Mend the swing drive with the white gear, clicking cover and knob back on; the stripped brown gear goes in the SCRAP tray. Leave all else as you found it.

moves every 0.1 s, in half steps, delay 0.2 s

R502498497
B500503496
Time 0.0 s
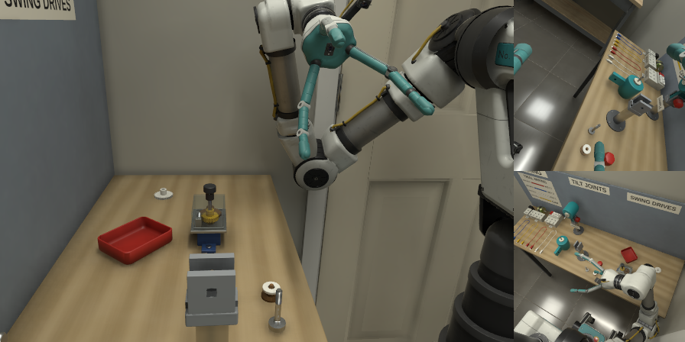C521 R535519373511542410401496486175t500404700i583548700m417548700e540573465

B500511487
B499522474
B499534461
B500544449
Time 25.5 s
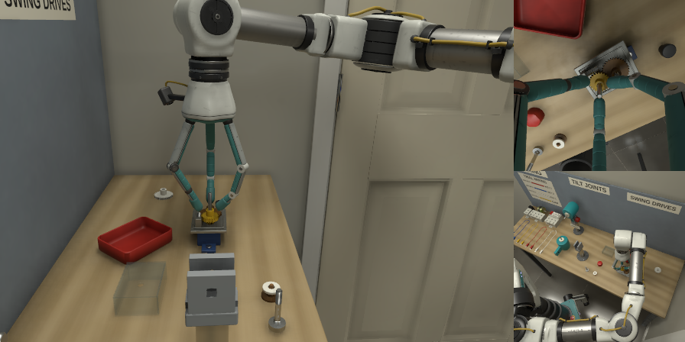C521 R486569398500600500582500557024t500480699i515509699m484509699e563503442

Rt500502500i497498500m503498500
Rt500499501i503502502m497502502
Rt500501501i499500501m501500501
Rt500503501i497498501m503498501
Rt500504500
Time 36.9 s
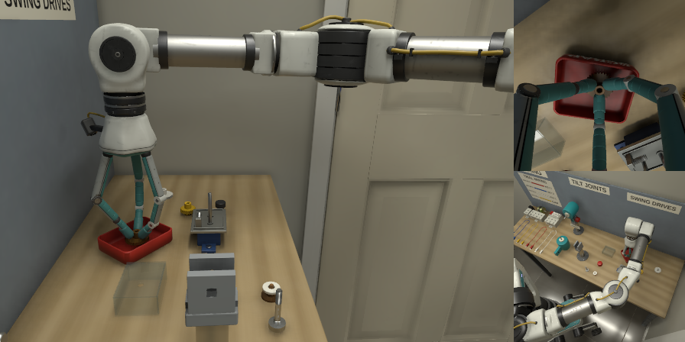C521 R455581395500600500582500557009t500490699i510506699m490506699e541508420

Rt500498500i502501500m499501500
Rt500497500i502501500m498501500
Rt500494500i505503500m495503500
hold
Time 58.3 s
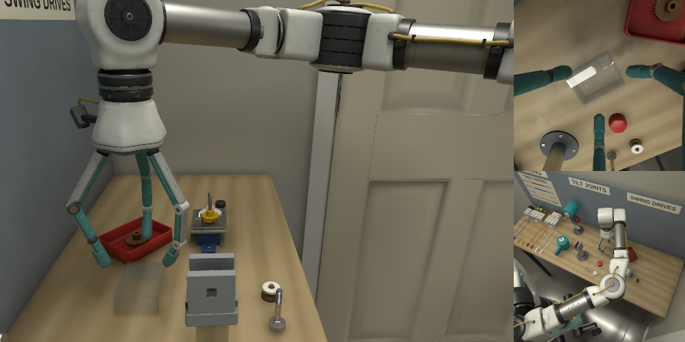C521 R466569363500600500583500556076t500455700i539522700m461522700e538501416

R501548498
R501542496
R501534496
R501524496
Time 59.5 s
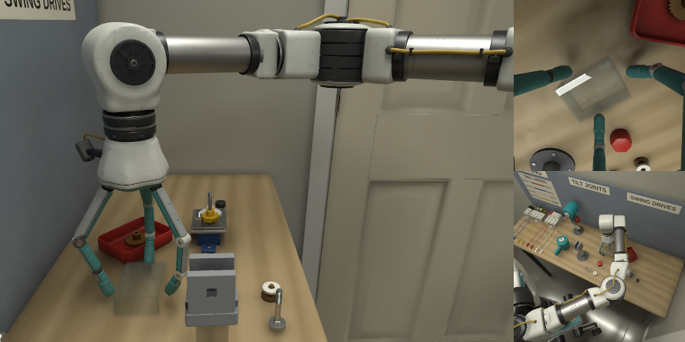C521 R467580363500600500583500556074t500457700i537522700m462522700e538507416

Rt500505500i496497500m504497500
Rt500505500i495497500m505498500
Rt500500499i495497500m501500500
Rt500503499i497498499m503498499
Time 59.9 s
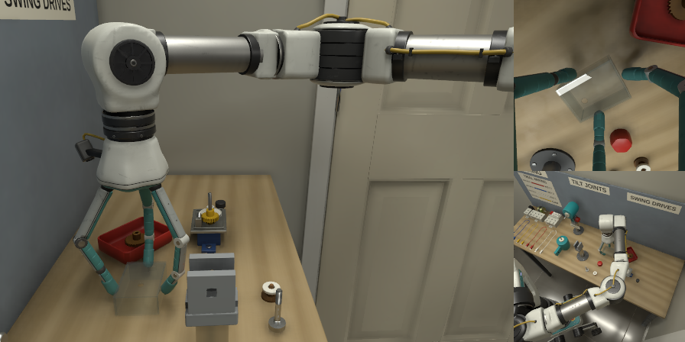C521 R466580363500600500583500556063t500462700i532518700m466519700e538507416

Rt500508499i491495498m510493498
Rt500514498i485492496m517489496
Rt500515497i483490495m519488495
hold
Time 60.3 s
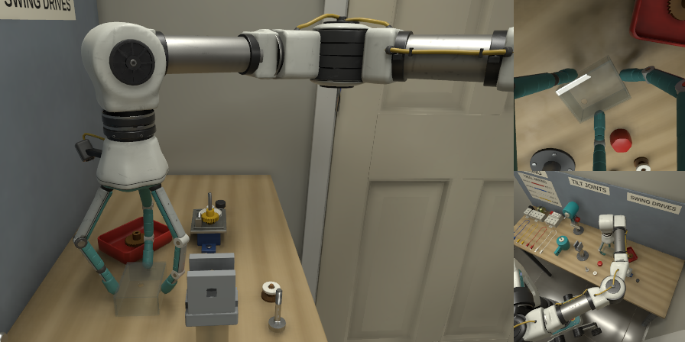C521 R466580363500600500583500556060t500464699i530517699m467519699e538507416

hold
R501490498
R501480498m518487495
R503456502
R507436508
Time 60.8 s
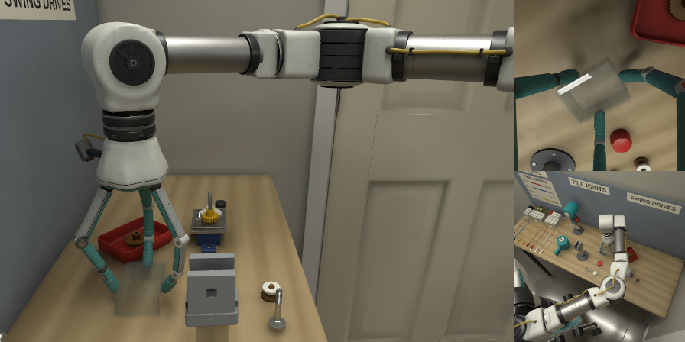C521 R466579363500600500583500556058t500465699i529517699m468519699e538506416

R514414524
R522404543
R532404566
R541414586
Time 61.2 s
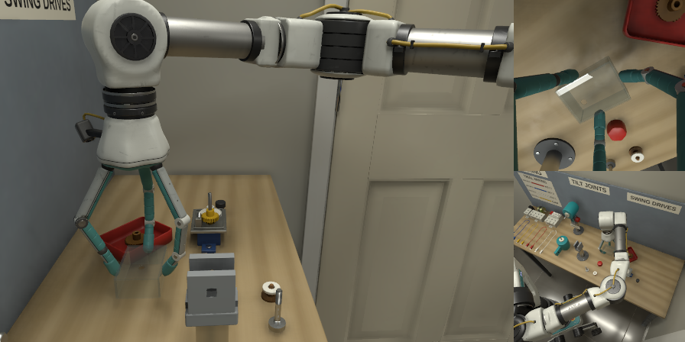C521 R467572365500600500583500556058t500464699i529517699m468519699e539503417

R548430600498498499500
R551444610
R554458615i485491496m517486495
R554470615
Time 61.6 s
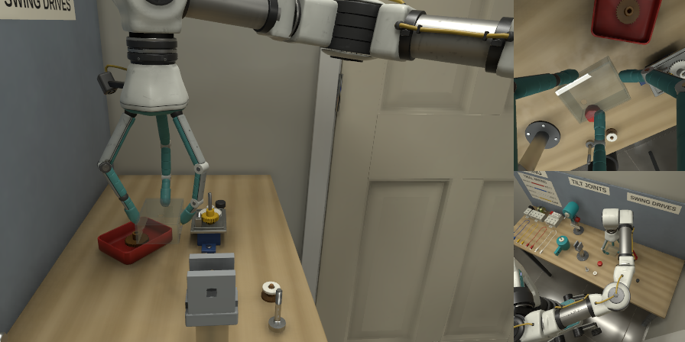C521 R472558377500600500583500556058t500464699i529517699m468519699e546496426

R552492608
R546512596
R533534570
R522544543
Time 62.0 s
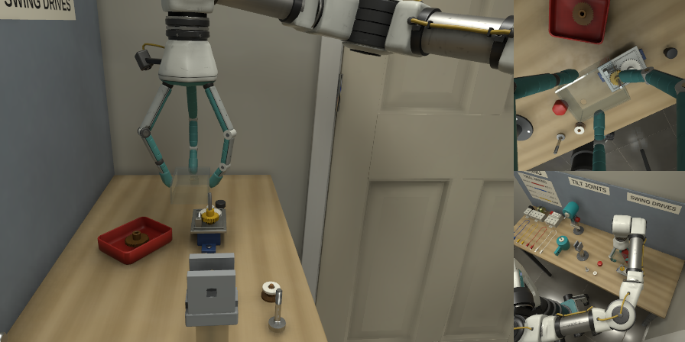C521 R481553397500600499582501557058t500464699i528517699m467519699e560495440

R511540519
R503528505
hold
hold
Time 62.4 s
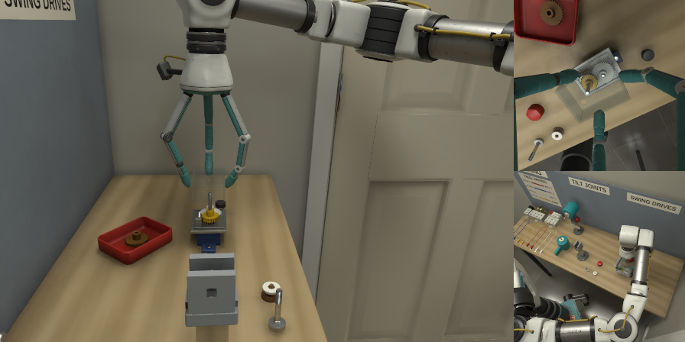C521 R485560404500600499582500557058t500464699i528517699m467519699e564498443

hold
hold
R500504497499498502500
R501512498499496502500
R501516498
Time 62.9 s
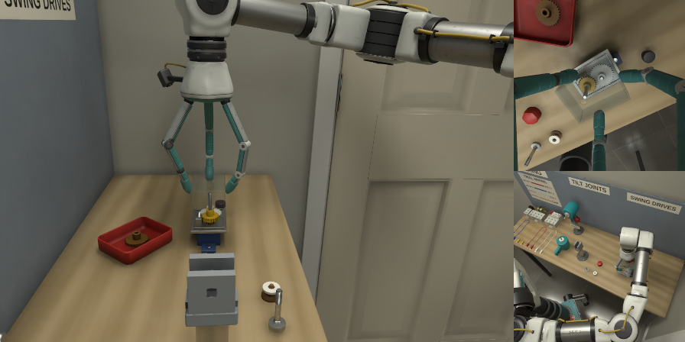C521 R485561404500600499582500557058t500464699i528517699m467519699e564499443

R501516498
R501514496
R501514496
R501516496
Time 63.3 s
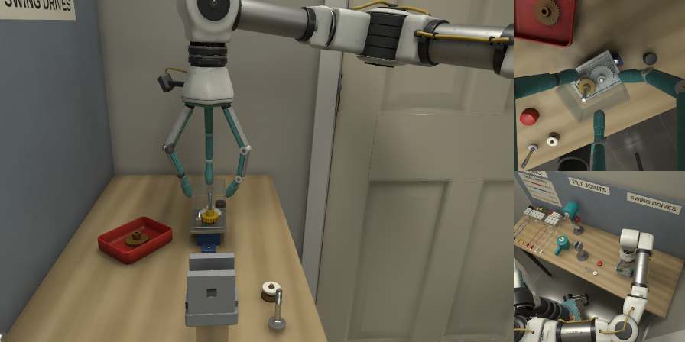C521 R485564405500600499581501558058t500464699i528517699m467519699e565501443

R501520498
R501524498i486492497m518486495
R501526498
R500522497
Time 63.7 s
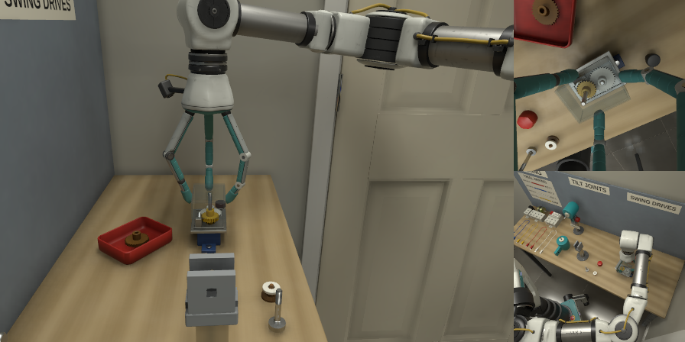C521 R485566404500600499581501558058t500464699i528517699m467519699e565502443

R500516497
R500510497
hold
hold
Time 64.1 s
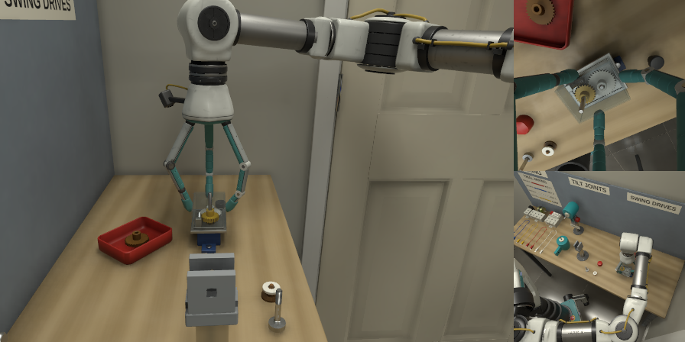C521 R485570405500600499581501558058t500464699i528517699m467519699e565504444

hold
Rt499526493i472483491m531477489
Rt499541486i454472479m549467477
R501506496t499547483i448469474m556464472
R501514496m556463471
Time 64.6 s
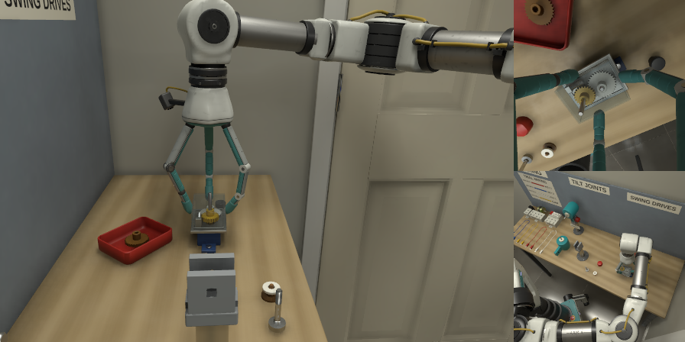C521 R485571405500600499581501558056t500465698i527516699m468518699e565504444

R501520496
R502526497m556462470
R502530497i450469475
R502534497i447469473m556466473
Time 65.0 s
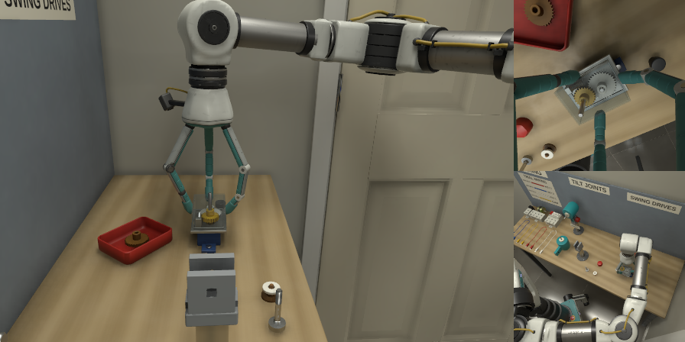C521 R484571405499600499581501558055t500466698i527516698m468519699e565504443

R502534497
R504532495501498498500
hold
hold
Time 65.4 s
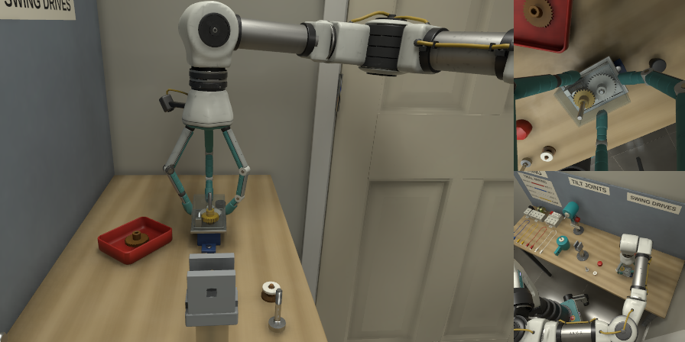C521 R484572405499600499582502558053t500467698i525517697m470521698e565505443

R505516494
R505502494
R505496494
R505494494
R505494494
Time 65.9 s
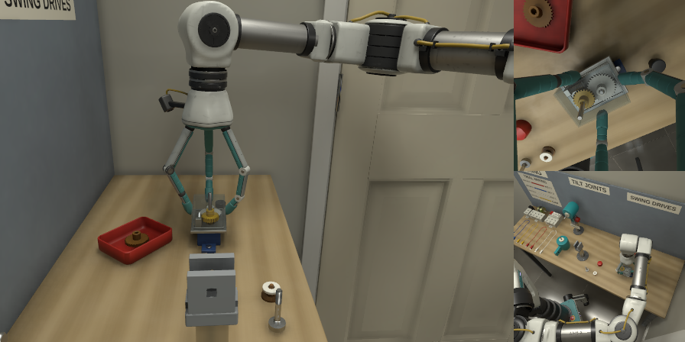C521 R484572405499600499581501558053t500467698i525517698m471521698e565504443

hold
hold
Rt500534490i460475483m543472483
Rt500512498i486491497m515490497
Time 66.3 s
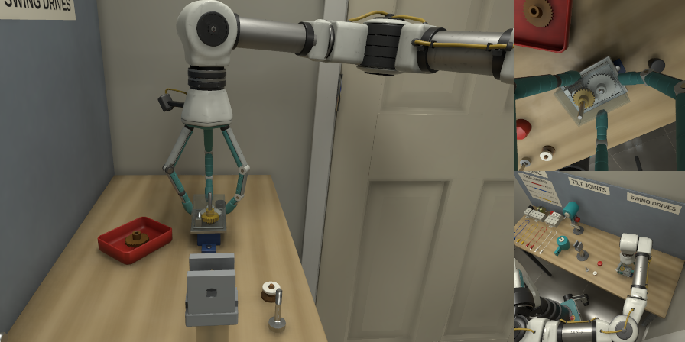C521 R484572405499600500581501558053t500467698i525517698m470521699e565504443

Rt500499500i500500501m499500500
Rt500499500i501501500m499501500
Rt500499500m499501500
Rt500499500i500501500m499501500
Rt500496500i505503500m495502500
Rt500491500i511506500m493502500
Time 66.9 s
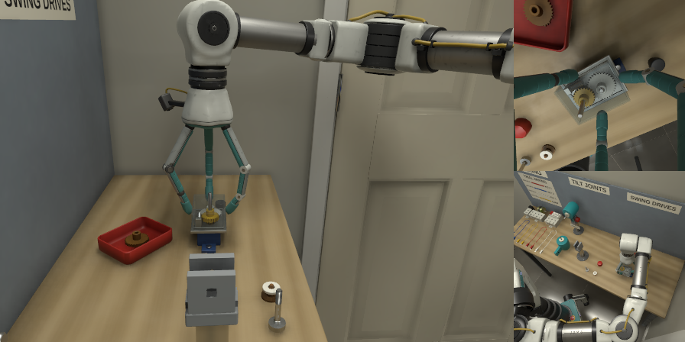C521 R484571405500600499581501559060t500463698i528518698m468523699e565504443

Rt500490501i511505500m494500500
Rt500496501i506502501
R500496497m499499500
R500488497
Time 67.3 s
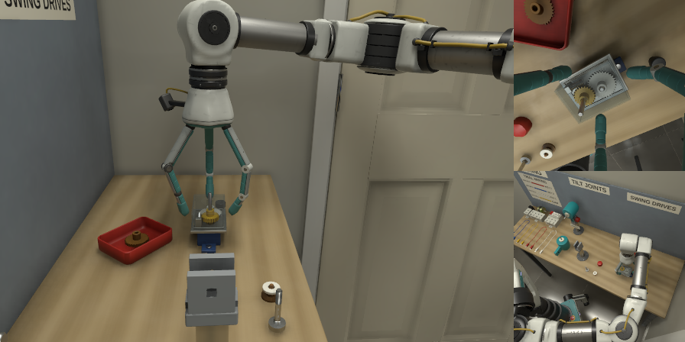C521 R485571405500600499581501559079t500453699i539523699m462523699e565504444

R501476498
R502464507
R503454518t500503500i498498500m502498500
R508460542t500505500i496497500m504497500
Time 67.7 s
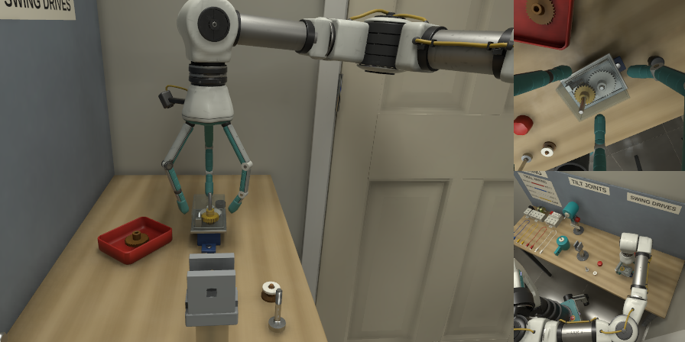C521 R485569405500600499581501559077t500455699i539523700m461523699e565504443

R511470563500502500500t500507500i494496500m506496500
R515490581t500511500i490495500m509494500
R515504587501502498500t500506499i492496499m507496499
R514516578t500520495i474485493m525485493
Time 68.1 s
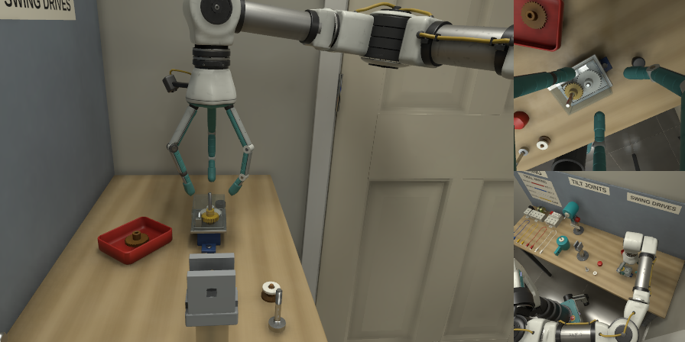C521 R486564413500600499581501558062t500463699i533519700m468519699e569501446

R511524563503502500500t500502500i498499500m502499500
R508528542t500504502i499499502m500500502
R506528525i504502503m497502504
R503520510t500503501i497498501m502499501
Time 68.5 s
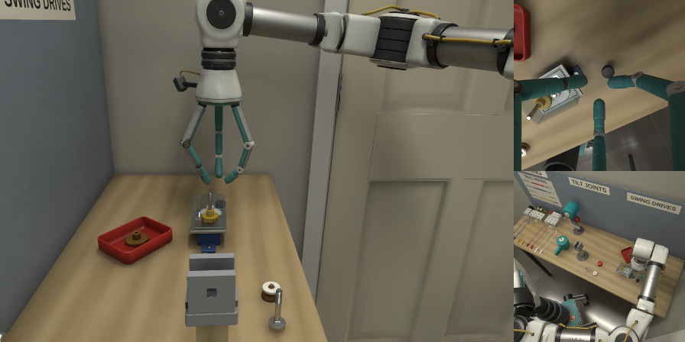C521 R488567424500600499582500558040t500472699i522513699m477513698e573502448

Rt500504500m503498500
Rt500513496i486492495m514492495
Rt500502500i499500500m501499500
Ri503502501
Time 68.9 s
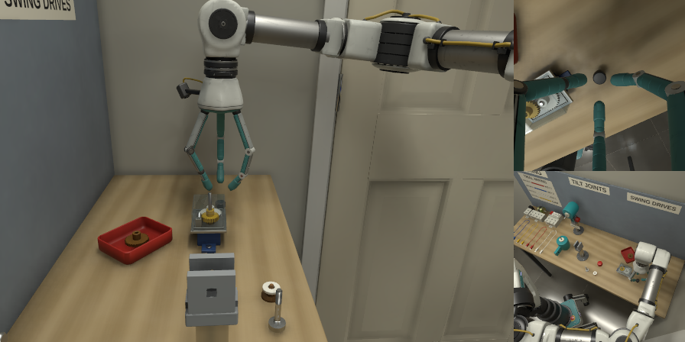C521 R488570426500600500582500557027t500480699i517510699m483510698e574503449

hold
R500500497
R501514498
R501530498
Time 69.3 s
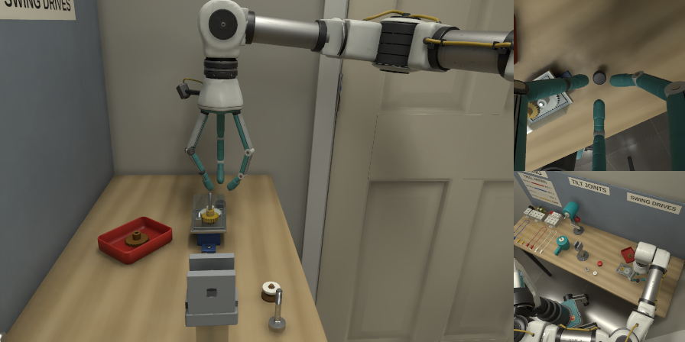C521 R488570426500600500582500557031t500478700i519511699m481511699e574503449

R501542498
R501546498
R500540497
R501534496
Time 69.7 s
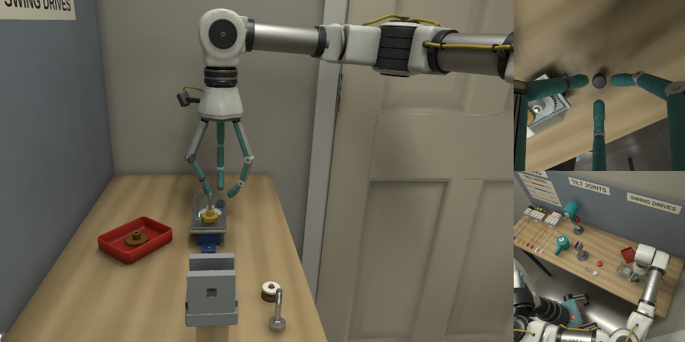C521 R488576426500600500582500557032t500478700i519511699m481511699e574506449

R501524496
R501516496e502504501
R501508498
hold
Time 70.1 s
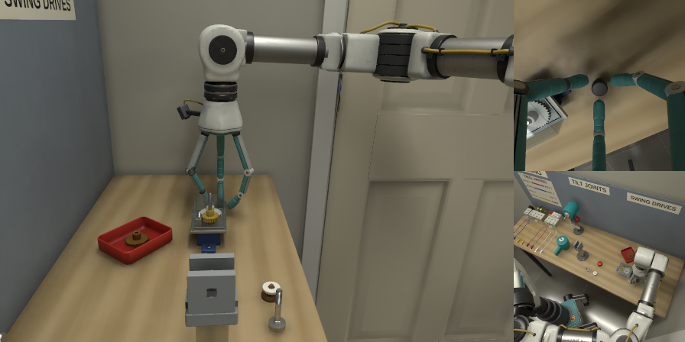C521 R488581426500600500582500557032t500478700i519511699m481511699e574508449

hold
Rt500503500i498498500m502499500
Rt500505500i496497500m504498500
Rt500505500
Rt500505500i496498500m504498500
